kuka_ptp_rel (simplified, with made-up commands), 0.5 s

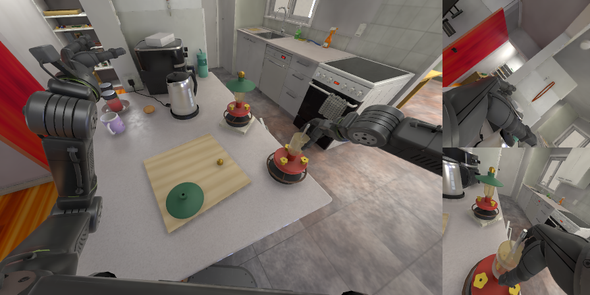R joints 95 75 -94 122 63 -54 71, 524 -263 1125, 11 32 -94, 98 -16 6, 47, tips 13 -1 105, 13 79 106, 5 37 61, -8 34 53, -18 33 49. L joints 35 34 0 140 -1 -76 119, 518 286 1395, 91 -37 17, -36 -93 -12, 81, tips 13 10 103, 18 -89 104, 3 -89 105, -11 -90 102, -24 -88 86. Torso joints 816. Base. Camera 140 -3 1485, 67 4 -74, 6 -100 -1

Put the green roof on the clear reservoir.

R: PTP_REL {A1 1.45, A2 12.13, A3 2.71, A4 5.83, A5 11.66, A6 1.24, A7 -14.91}
R: GRIP(30.8)
R: SET_thumb({thumb_x 0.0, thumb_y 9.2, thumb_z 0.0})
R: SET_index({index_x 0.2, index_y -7.1, index_z 0.0})
R: SET_ring({ring_x 0.1, ring_y 0.0, ring_z 1.3})
R: SET_little({little_x 0.9, little_y -0.4, little_z 0.8})
L: PTP_REL {A1 -0.03, A2 0.03, A3 0.06, A4 0.01, A5 0.05, A6 0.02, A7 0.01}
